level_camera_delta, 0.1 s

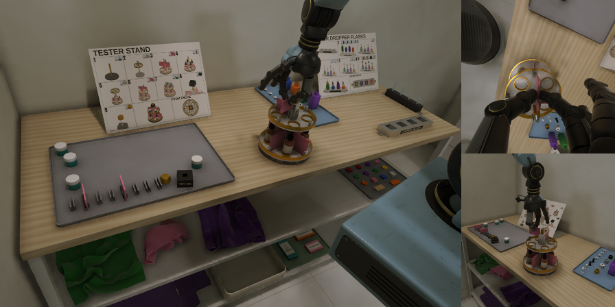R 239 454 936, -8 99 9, -67 -12 73, 0, tips 0 -12 175, 30 96 176, 0 10 178, -30 95 176. Camera 684, 6 60 80, 99 -10 0

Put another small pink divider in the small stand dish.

R500509500502500499500t500510495i500500500m500483492r500500500
